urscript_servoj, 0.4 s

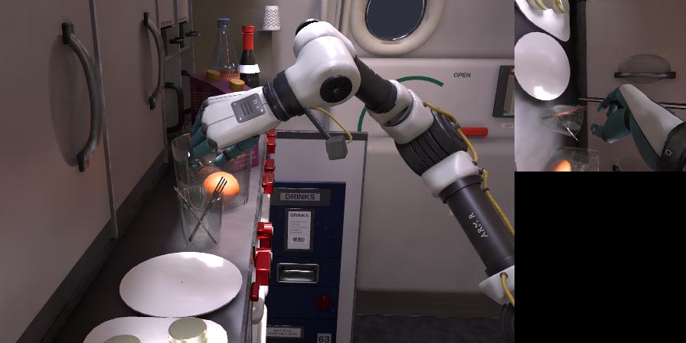R joints 34 132 80 -88 73 160, 347 -590 153, -4 -71 -70, 99 -14 9, 14, tips 15 26 124, 15 67 125, 6 43 75, -10 40 66, -21 39 60. Torso joints 222. Camera 783 -4 391, -64 -70 -33, -74 67 0
servoj([0.5971, 2.3038, 1.3967, -1.5370, 1.2751, 2.7937])
rq_move(218)
set_thumb([0.015, 0.026, 0.124])
set_index([0.015, 0.067, 0.125])
set_middle([0.006, 0.043, 0.075])
set_ring([-0.010, 0.040, 0.066])
set_little([-0.021, 0.039, 0.060])
set_torso([0.222])

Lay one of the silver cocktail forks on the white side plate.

servoj([0.5624, 2.2787, 1.4009, -1.5831, 1.2377, 2.8126])
set_thumb([0.014, 0.026, 0.124])
